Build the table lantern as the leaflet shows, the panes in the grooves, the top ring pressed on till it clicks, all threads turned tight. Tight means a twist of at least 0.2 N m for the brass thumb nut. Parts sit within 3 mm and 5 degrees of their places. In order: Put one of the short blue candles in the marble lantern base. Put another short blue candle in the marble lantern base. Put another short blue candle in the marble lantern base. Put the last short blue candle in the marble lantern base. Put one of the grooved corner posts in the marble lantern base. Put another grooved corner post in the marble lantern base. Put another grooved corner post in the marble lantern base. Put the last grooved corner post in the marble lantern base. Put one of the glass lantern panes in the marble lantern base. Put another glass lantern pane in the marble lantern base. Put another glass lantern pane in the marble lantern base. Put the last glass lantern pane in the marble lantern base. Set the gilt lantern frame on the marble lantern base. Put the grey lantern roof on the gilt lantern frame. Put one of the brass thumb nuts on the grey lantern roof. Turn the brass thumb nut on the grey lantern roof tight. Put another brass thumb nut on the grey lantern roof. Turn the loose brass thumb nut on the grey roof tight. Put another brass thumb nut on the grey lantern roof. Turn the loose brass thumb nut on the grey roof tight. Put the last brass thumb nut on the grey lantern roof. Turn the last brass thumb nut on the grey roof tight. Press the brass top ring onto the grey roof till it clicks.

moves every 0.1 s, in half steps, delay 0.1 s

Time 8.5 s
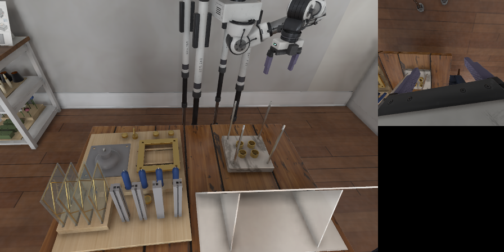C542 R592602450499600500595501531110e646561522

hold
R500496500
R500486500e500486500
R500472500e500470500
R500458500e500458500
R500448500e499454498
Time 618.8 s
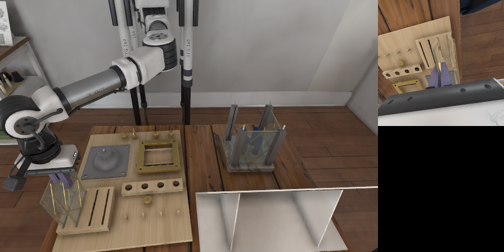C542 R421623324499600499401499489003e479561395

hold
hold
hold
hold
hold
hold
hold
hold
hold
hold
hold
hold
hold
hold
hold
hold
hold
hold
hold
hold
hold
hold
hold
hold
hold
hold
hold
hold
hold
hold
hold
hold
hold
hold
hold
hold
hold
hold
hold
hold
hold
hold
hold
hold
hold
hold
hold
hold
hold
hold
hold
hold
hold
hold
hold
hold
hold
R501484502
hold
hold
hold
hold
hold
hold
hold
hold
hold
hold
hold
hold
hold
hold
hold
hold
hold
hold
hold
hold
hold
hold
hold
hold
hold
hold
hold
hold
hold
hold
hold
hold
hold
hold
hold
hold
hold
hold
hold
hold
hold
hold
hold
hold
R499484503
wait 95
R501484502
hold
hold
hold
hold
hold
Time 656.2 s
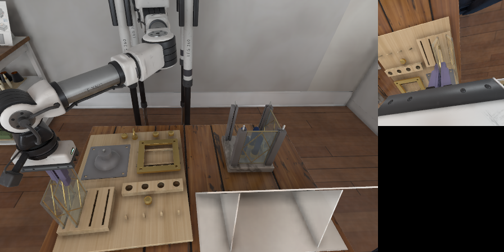C542 R421619324500600499401500489003e479559395

hold
hold
hold
hold
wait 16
R503504501
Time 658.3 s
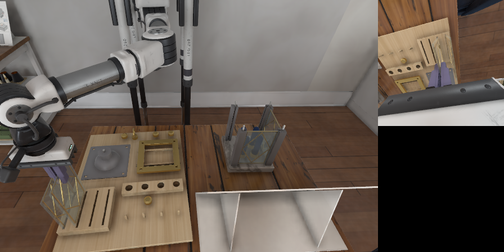C542 R420616325499600499401499489003e479558395

hold
hold
hold
hold
hold
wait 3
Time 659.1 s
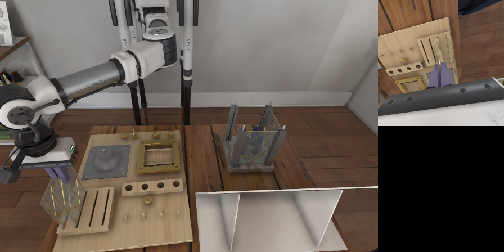C542 R421617325499600499401499489003e479558395

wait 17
R500494500
R500488500
R500488500
R500490500
hold
hold
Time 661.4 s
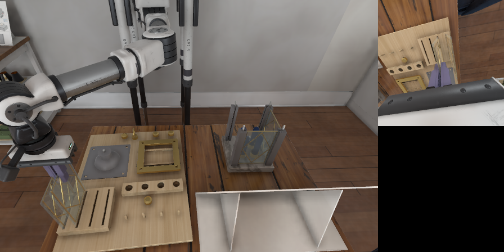C542 R421615325499600499401499489003e479557395

hold
R504474502
R510450505
R534440517
R559448532500502500500
R590452543
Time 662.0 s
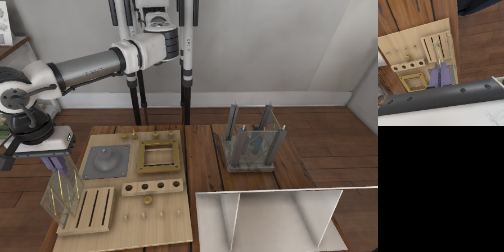C542 R423608326499600499401499489003e482553396

R605456553500502500500
R615456558500502500500
R617458560
R617458560501502502500e603486568
R615458561501502502500e597492574
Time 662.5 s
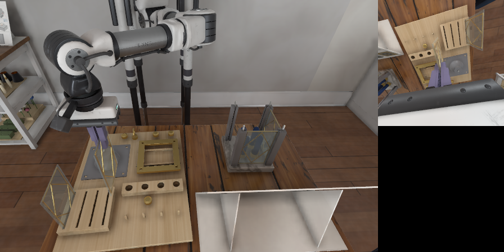C542 R449597339499600498400499490003e509546408

R615458558500502500500e586488576
R615458558
R614458559500502500500
R615458561
R617458560502504499500
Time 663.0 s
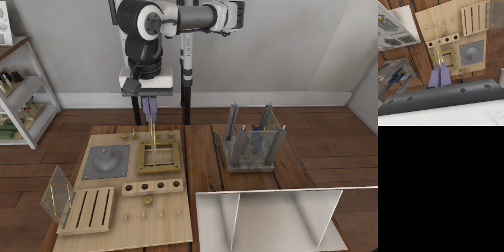C542 R478587353499600498400499492003e531543427

R617460560
R614460559e540466595
R614458559500502500500e534466597
R615458561e528476591
R615460561500502500500
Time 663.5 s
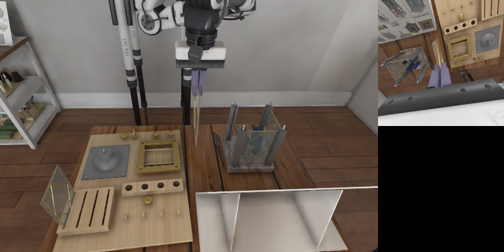C542 R507576368499600498400499494003e543537450

R614460559500502500500
R610460557
R597468551500502500500e508488559
R577482542e499474552
R550508528e500484538
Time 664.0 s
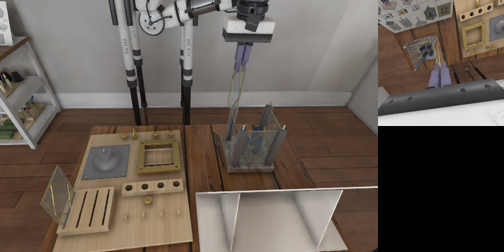C542 R535567382499600498400499496003e548535469

R527528514e504502521
R512526504
R503512501
R500502500
hold
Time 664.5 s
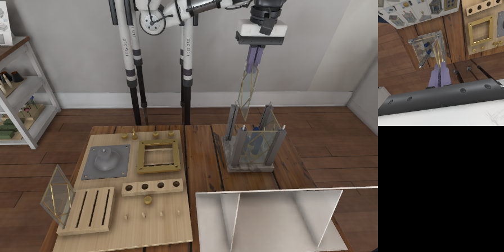C542 R543570386499600498400499496003e548534475

hold
hold
R498498501
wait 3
R498516501502502499500
R496534500
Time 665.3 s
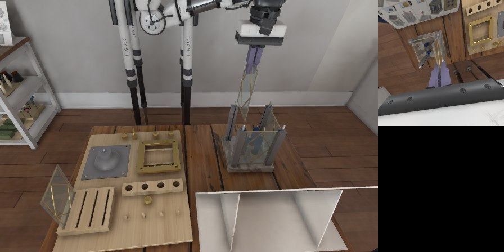C542 R543570386499600498400499496003e548535475

R497542499
R500538500
R501532502
R500524500
R500514500
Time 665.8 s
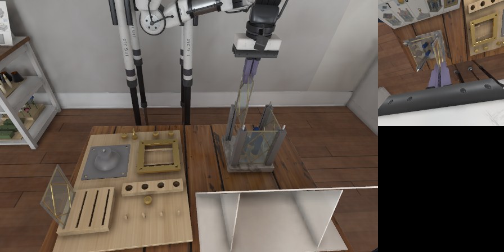C542 R542579386499600499400499497003e550538475

hold
hold
hold
R500526500
R500556500
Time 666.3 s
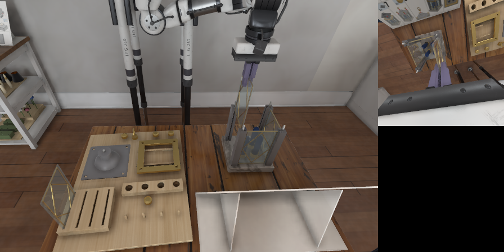C542 R542581386500600498400499497003e550539476

R500586500
R500598500
R500606500
R500604500
R500596500
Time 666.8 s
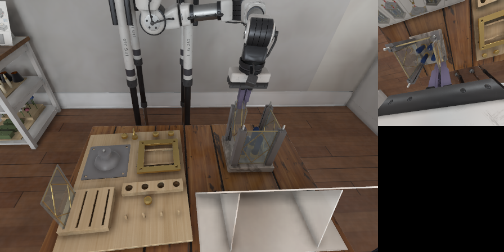C542 R542605386499600499400499497003e552549477

R500584500
R500560500
R500538500
R500516500
hold
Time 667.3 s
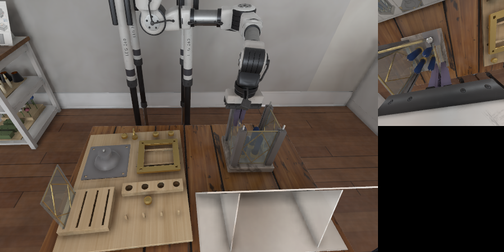C542 R542621386499600499400499497003e553558477

hold
R500508500500500500517
hold
hold
hold
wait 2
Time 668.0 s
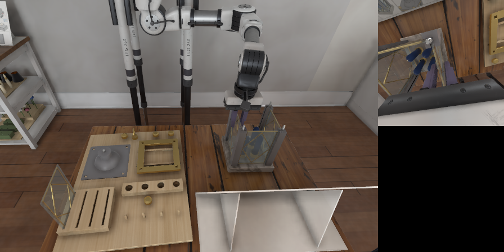C542 R542622386499600499400499497020e553559477

hold
hold
R500474500
R500448500
R496424498
R489422493500500500503
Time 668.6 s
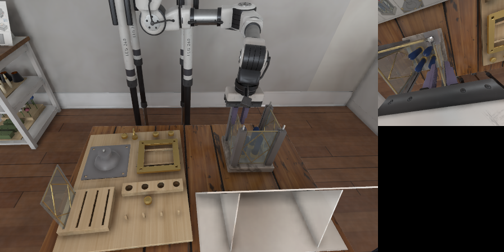C542 R542617386500600498400499497020e553556477

R465442481
R440470471500498500500e494486459
R413492457e492498441
R395500447500498500503
R385504442500498500503
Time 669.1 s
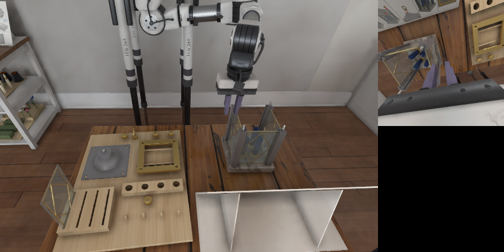C542 R531605381500600498400500496020e551550470

R382506441500498500503
R381506439
R382506441500498500500
R383506440
R382506441498498501500
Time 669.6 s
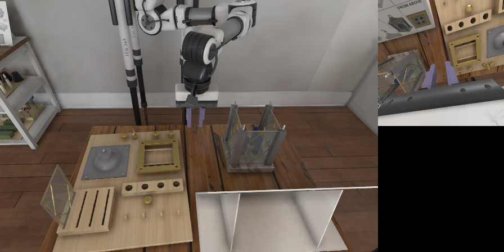C542 R501606366500600499400500494023e544549446

R382506441498498501500
R383506443
R382506441500498500500
R382506441
R382506441498496501500
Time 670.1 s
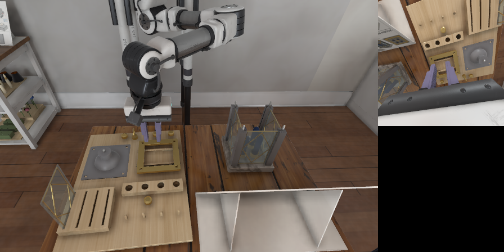C542 R471608352500600499400500493023e528548423

R383506443
R383506443500498500500e399516428
R383506443
R382508441501498502500
R383506443
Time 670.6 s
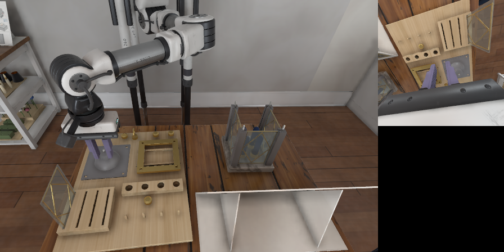C542 R441609337500600500400500491023e503551403

R390508448498498501500
R402508452
R429512464500498500500
R456514478
R482512490
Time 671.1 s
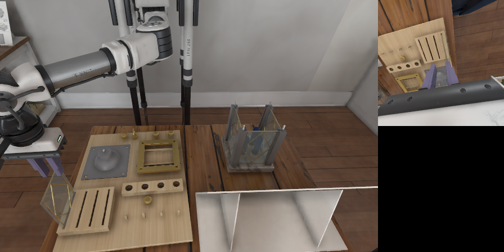C542 R415611325499600500401499489023e474554394

R494504494
hold
hold
hold
hold
hold
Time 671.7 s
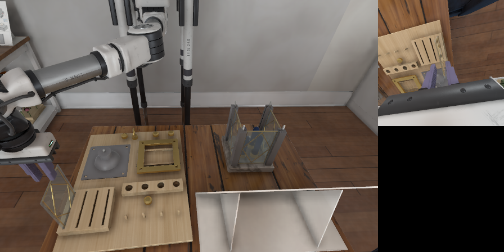C542 R412612324499600500401499489023e470555394

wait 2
R501520497498500501500
R502538496
R502556496
R501556497
R500552500499500498500
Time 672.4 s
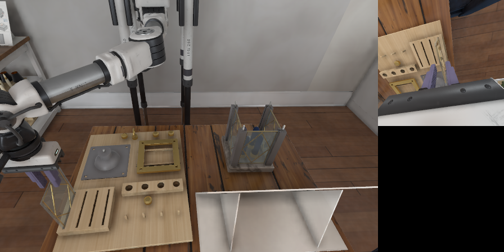C542 R412620323499600499401498489023e471558393

R500542500
R500524500
R500510500
hold
R500500500500500500477
hold
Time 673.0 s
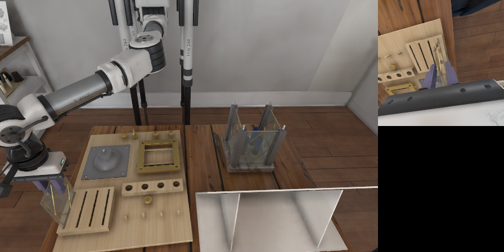C542 R412627323499600498401499489023e470562393

hold
hold
hold
hold
hold
hold
